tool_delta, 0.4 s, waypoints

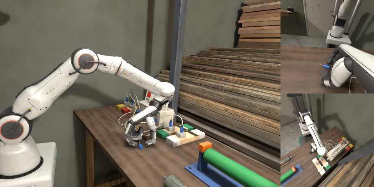R 24 440 796, 7 90 -42, -98 0 -18, 13, tips 24 42 154, 25 91 156, 9 61 105, -14 57 93, -30 56 84. Base. Camera 443, 1 24 97, 100 -5 0

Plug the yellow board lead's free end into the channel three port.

R497505509500500500498t500502500i500498500m500500499r500500500l500500499 B500500500
